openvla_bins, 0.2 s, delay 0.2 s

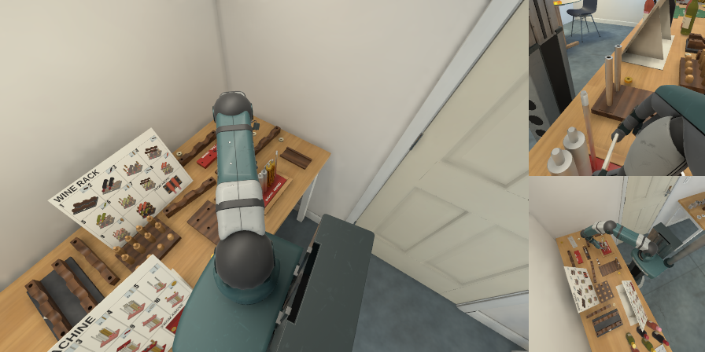R -54 -19 977, 54 68 49, -58 72 -38, 24, tips 14 19 124, 15 73 125, 6 45 63. Base. Head -65 55. Camera 940, 0 -58 -82

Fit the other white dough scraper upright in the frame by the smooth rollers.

132 127 129 124 127 128 25 128 126 129 128 130 129 128 128 128 128 128 128 128 128
